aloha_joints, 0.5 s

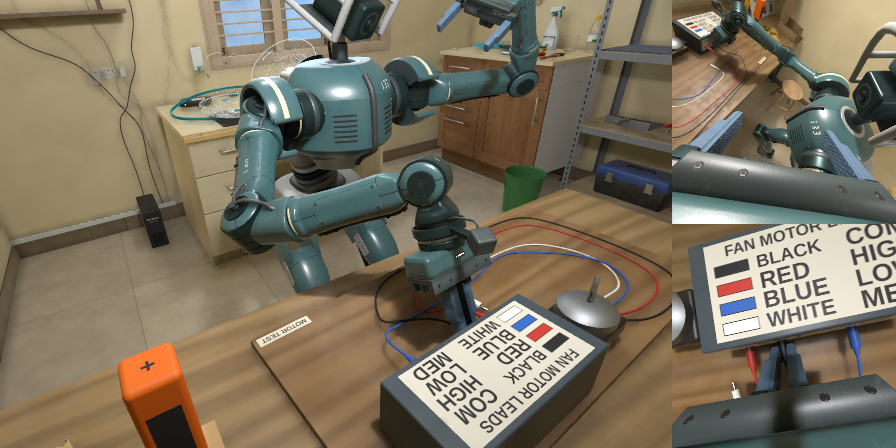R joints 67 33 -49 82 -129 92 34, 625 -234 62, 43 0 -90, 0 -100 0, 10. L joints 87 65 -22 117 -33 90 13, 243 183 384, -1 -83 -56, -93 -20 31, 110. Torso joints 259. Base. Camera 866 -603 460, -72 49 -49, 58 81 -4
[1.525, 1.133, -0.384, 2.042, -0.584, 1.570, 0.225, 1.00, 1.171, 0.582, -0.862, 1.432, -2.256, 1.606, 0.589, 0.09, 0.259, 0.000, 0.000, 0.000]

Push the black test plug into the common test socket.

[1.524, 1.133, -0.384, 2.042, -0.584, 1.569, 0.224, 1.00, 1.174, 0.582, -0.861, 1.433, -2.255, 1.609, 0.589, 0.24, 0.259, 0.000, 0.000, 0.000]
